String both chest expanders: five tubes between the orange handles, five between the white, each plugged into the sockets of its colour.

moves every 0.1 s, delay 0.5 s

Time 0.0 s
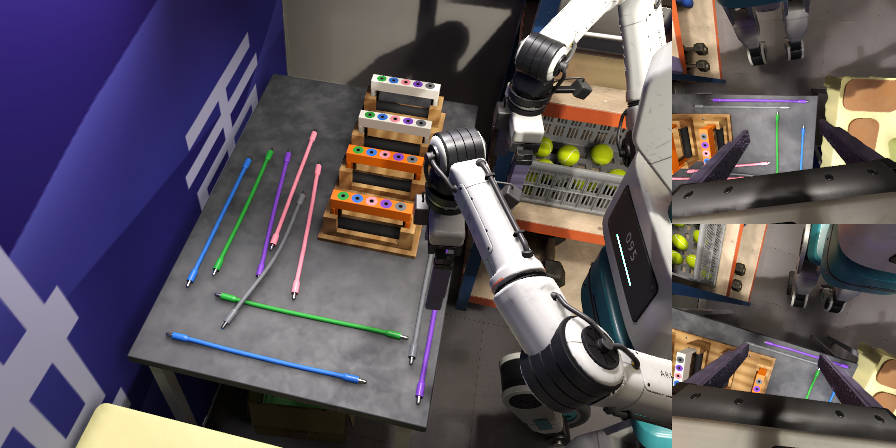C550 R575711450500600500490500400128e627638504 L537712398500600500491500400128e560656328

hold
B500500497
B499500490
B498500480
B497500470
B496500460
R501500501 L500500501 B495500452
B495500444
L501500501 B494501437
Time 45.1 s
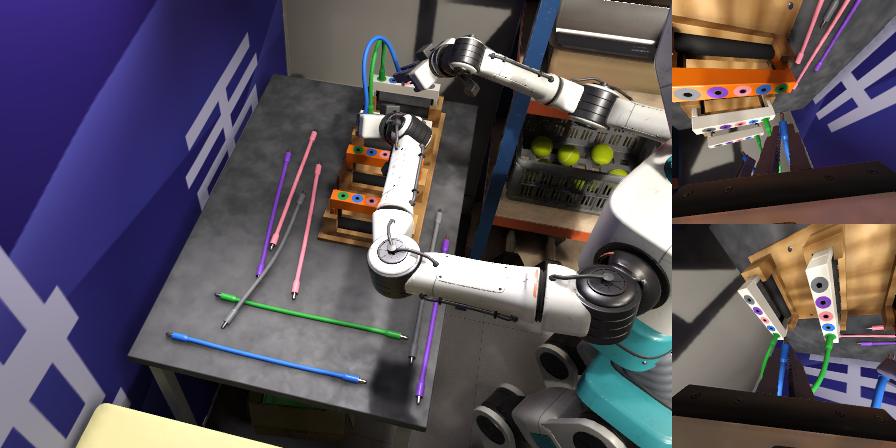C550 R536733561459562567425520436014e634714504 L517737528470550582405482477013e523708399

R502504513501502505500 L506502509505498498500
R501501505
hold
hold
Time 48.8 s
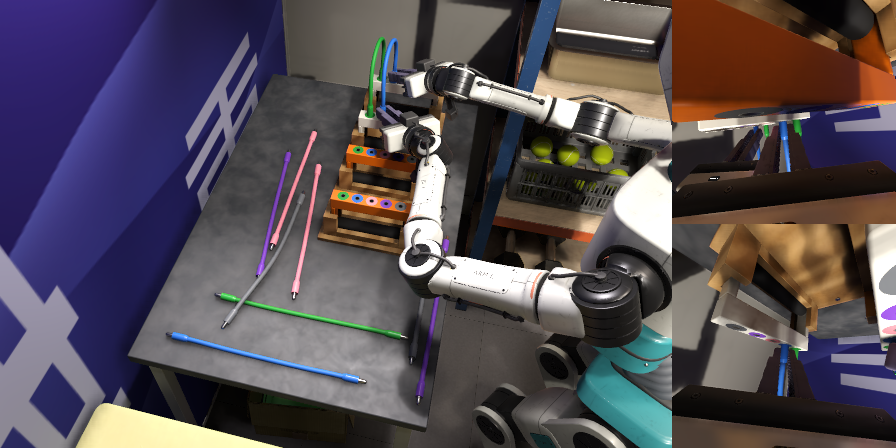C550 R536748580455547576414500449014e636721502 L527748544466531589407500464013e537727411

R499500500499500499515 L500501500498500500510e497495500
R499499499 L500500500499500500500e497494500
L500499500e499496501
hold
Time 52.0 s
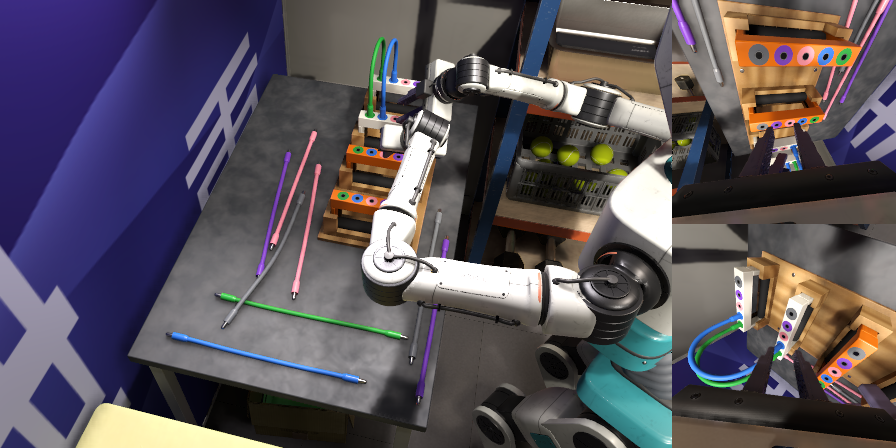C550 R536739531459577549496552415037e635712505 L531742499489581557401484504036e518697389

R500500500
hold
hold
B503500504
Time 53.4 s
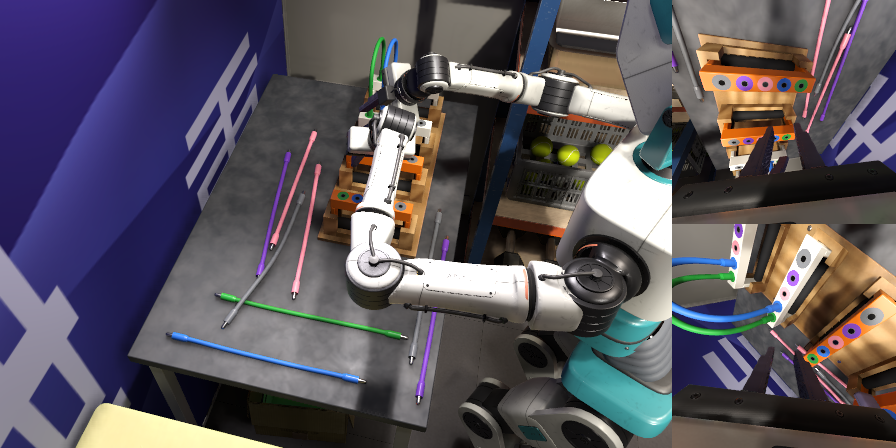C550 R505739523454579540518553417037e599711515 L505742490482584551402484491036e507696381

R502499501 L501499501 B519501525
B507500510
R502499502 L502499502
hold
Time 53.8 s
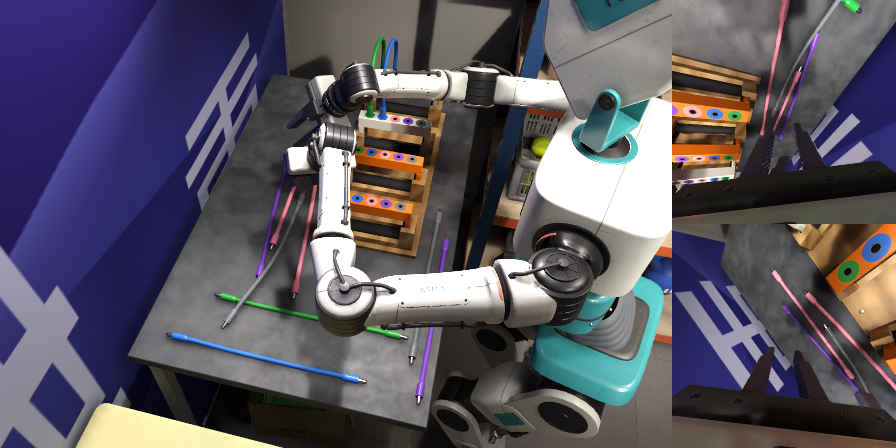C550 R466740508447579530534553422037e562711519 L473742476472584546405485471036e497696369

hold
hold
hold
R501501501 L500501499
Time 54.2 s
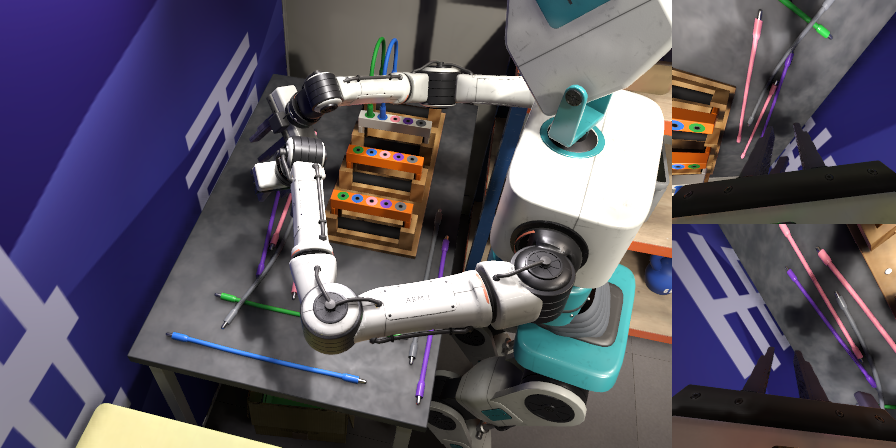C550 R455740501445579527539553425037e554711519 L464742470470584544407485466036e496696366

R503505503501497497500 L502504496497501499500
R506511507502494494500 L504508493494502498500
R511517511504491492500 L505513489491503496500
R515522514504489490500 L507517484489503495500
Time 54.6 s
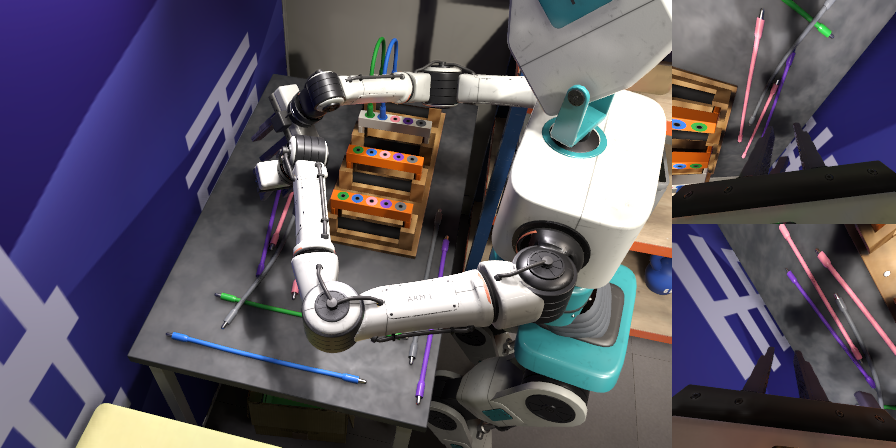C550 R455739502445579527539553425037e554711519 L464742470469584544407484466036e496696367

R516523515504488488500 L508518482487503495500
R516523515504487487500 L508517482487504495500
R516522516504487487500 L507517482487504495500
R516521517504488487500 L507517482487504495500
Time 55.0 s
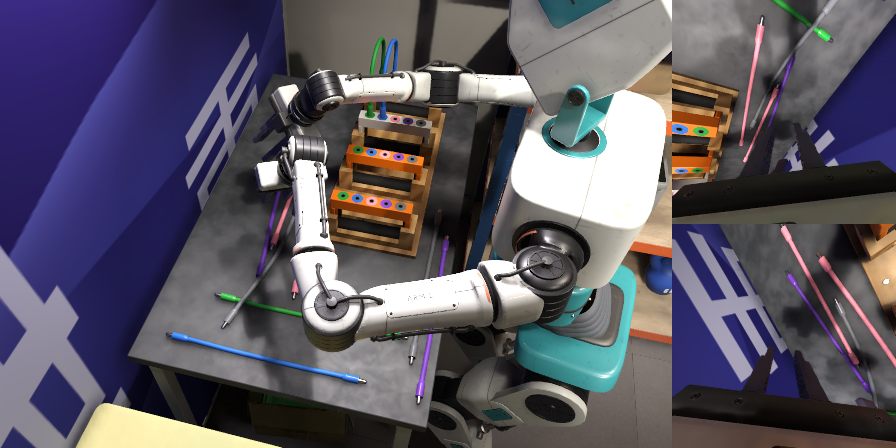C550 R457743504448582525546552428037e556712521 L465745468472587540406484468036e495696368

R517519517504489487500 L507517482487504495500
R518518516504489486500 L506516481487504495500
R518517516503489486500 L507516481487504494500
R518516516503490486500 L507515481487503494500
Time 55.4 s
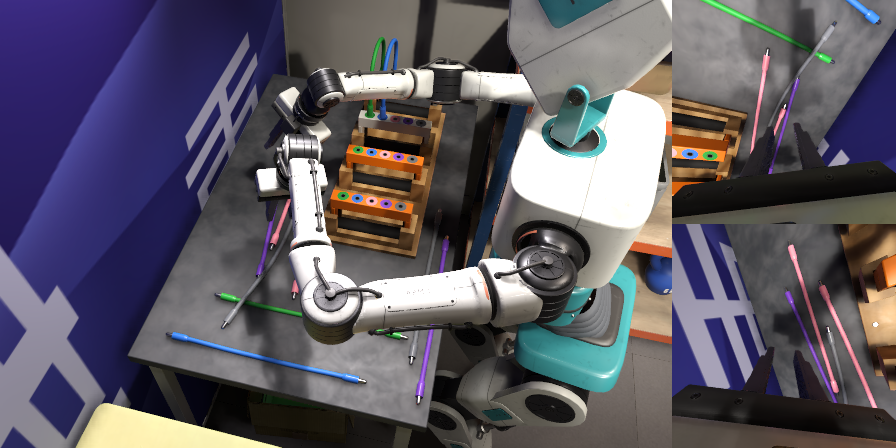C550 R464753510459589522568546442037e558713526 L468752460481595524404486476036e495695371

R519514516503490485500 L506514481487503495500
R520512515503490485500 L506513480487503495500
R520509514503491486500 L507512482488503495500
R519507513503492486500 L506511483489503495500
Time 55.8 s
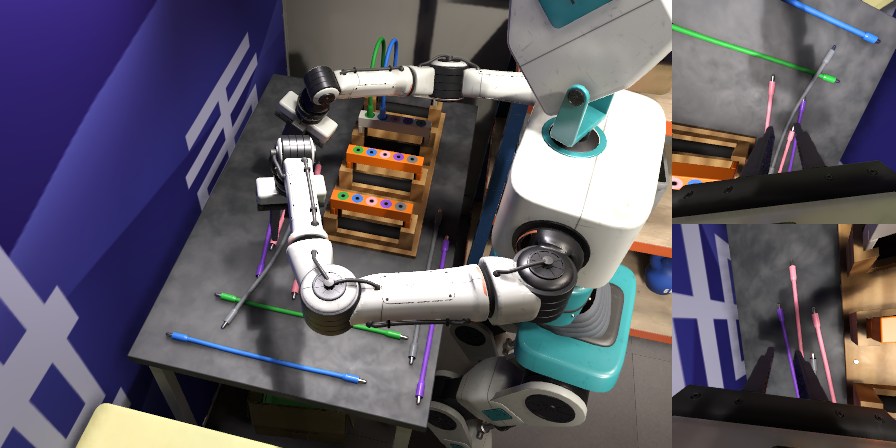C550 R472761518474594521585533458037e559713527 L471759452489599505402490485036e495696375

R515504510502494489500 L504508487491503496500
R511503506501496492500 L503505491494502498500
L502502496
R502500501 L501500499499500500500
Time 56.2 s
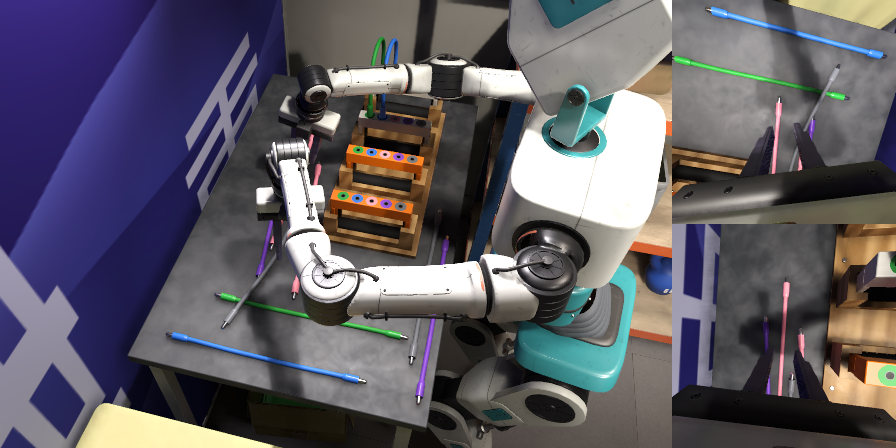C550 R480767524492597522595514473037e558711527 L474766444497599487400496491036e495697380

hold
hold
hold
hold
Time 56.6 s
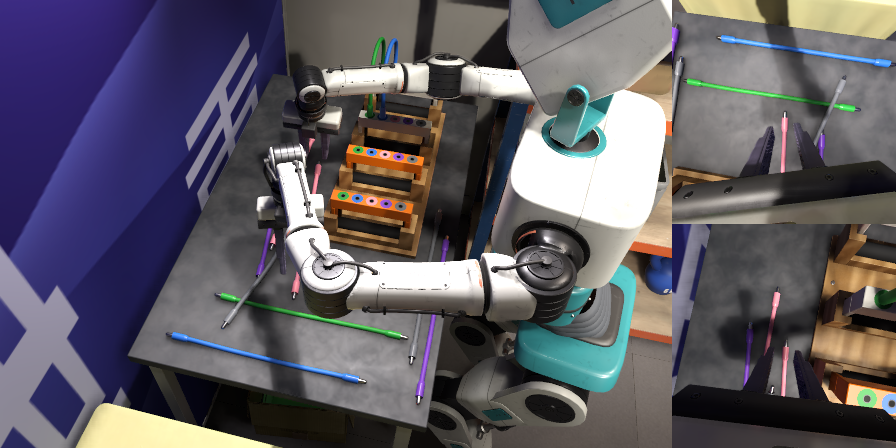C550 R486769528505597524598500481037e557710525 L476769439501597475400500495036e495698383

R499504498500501500497 L499503500e500498500
R499508496500503500500 L499508500e500500501
R499517495500503500500 L499518499
R499525495500503500500 L499525499500499500500
R499525497 L499525500
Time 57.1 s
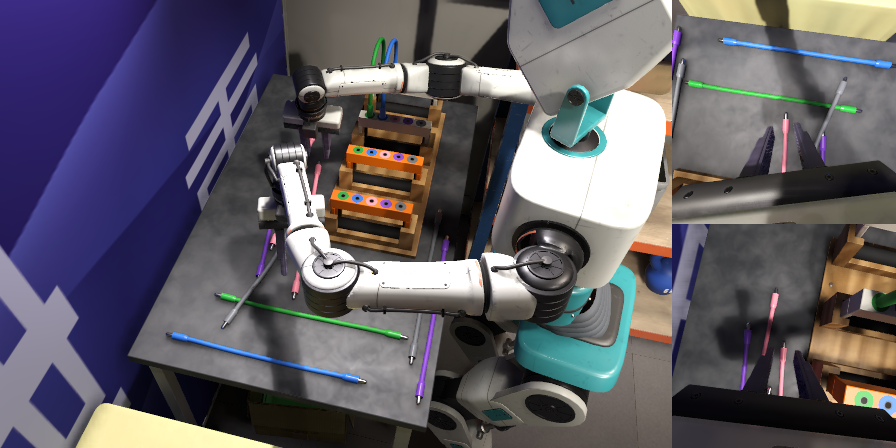C550 R487769528505597524598500481037e557710525 L476769438501597475400500495036e495698383

R500521499 L499521500
R500514500 L500515500
R500510500 L500509500
L500505500
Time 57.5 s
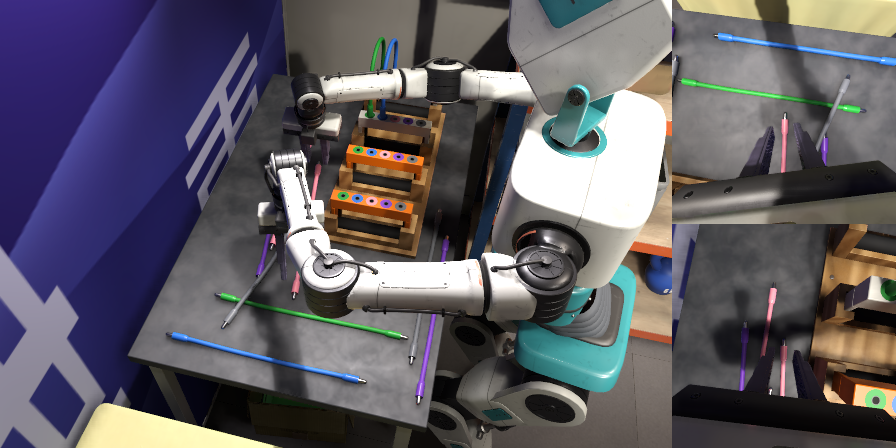C550 R486777526506597524597500476034e556713522 L476777438502597475400500494036e495701384

hold
R500500500
R500500500500500500467
hold
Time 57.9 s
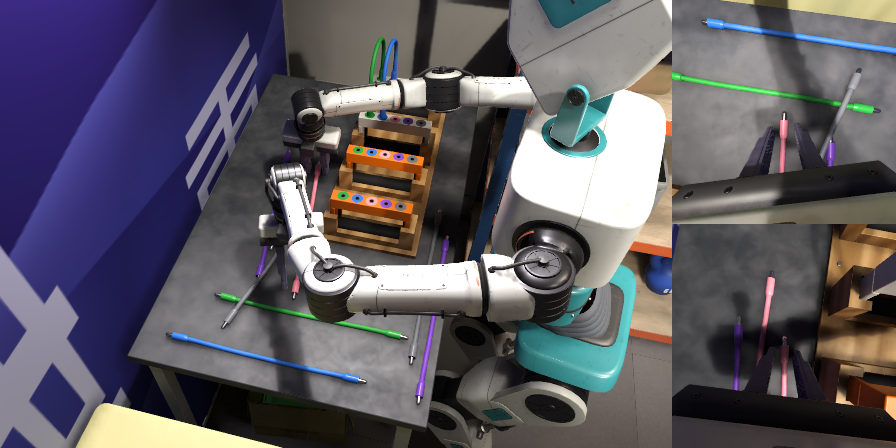C550 R486783526506597524597500476034e556715521 L475782438501597475400500494036e496704384

hold
hold
hold
hold
L500500500500500500464
